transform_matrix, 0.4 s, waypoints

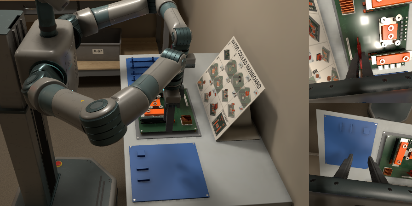R 518 -273 1028, 0 0 -100, -10 99 0, 49. L 574 70 941, 0 0 -100, -99 -11 0, 9. Base. Camera 444 -1229 1863, 2 79 -61, 100 0 4
right matrix: -0.995 -0.103 0.002 0.518 -0.103 0.995 -0.003 -0.273 -0.001 -0.003 -1.000 1.028; gripper: 0.049
left matrix: 0.107 -0.994 0.002 0.574 -0.994 -0.107 0.003 0.070 -0.003 -0.003 -1.000 0.941; gripper: 0.009
base: 0.000 0.000 0.000

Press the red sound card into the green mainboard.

right matrix: -0.995 -0.103 0.003 0.518 -0.103 0.995 -0.004 -0.271 -0.003 -0.004 -1.000 1.028
left matrix: 0.107 -0.994 0.002 0.574 -0.994 -0.107 0.003 0.072 -0.003 -0.003 -1.000 0.941; gripper: 0.000
